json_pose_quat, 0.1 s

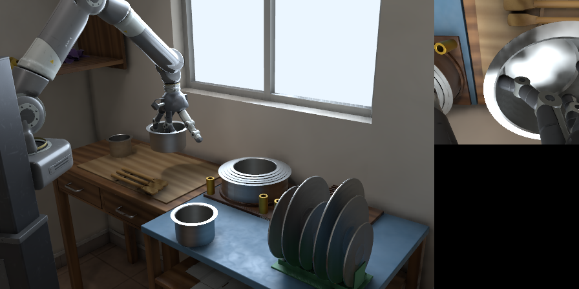R 546 -289 192, -4 -5 -100, 51 86 -6, 91, tips 0 -118 160, 30 103 169, 0 -4 169, -30 102 170. Base. Camera -953 -818 721, 91 23 -34, 23 -97 -4
{"arm": {"position": [0.546, -0.289, 0.192], "rotation": [0.011, -0.263, -0.964, 0.029], "gripper": 0.091, "thumb": [0.000, -0.118, 0.160], "index": [0.030, 0.103, 0.169], "middle": [0.000, -0.004, 0.169], "ring": [-0.030, 0.102, 0.170]}, "base": [0.000, 0.000, 0.000]}

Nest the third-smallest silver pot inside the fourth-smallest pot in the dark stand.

{"arm": {"position": [0.531, -0.341, 0.192], "rotation": [0.012, -0.304, -0.952, 0.031], "gripper": 0.076, "index": [0.030, 0.115, 0.162], "middle": [0.000, -0.020, 0.159], "ring": [-0.030, 0.114, 0.162]}}
